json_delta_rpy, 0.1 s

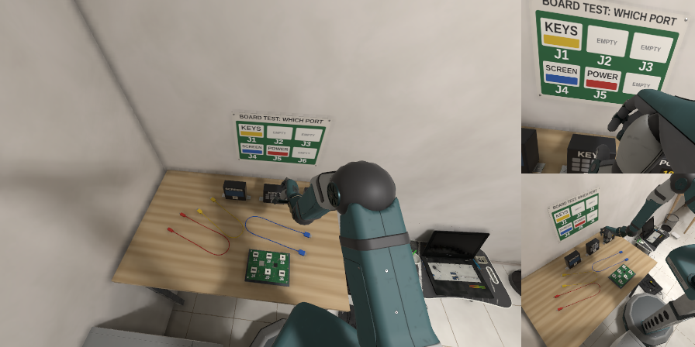R 459 480 208, 0 60 -80, 95 24 18, 13, tips 17 27 107, 17 67 107, 6 43 74. Base. Head 38 51. Camera 0 220 962, 50 39 -77, 61 -79 0

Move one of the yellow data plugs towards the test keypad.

{"arm": {"position": {"x": -13.7, "y": 23.9, "z": 1.5}, "rotation": {"roll": 0.8, "pitch": 1.4, "yaw": 1.2}}}
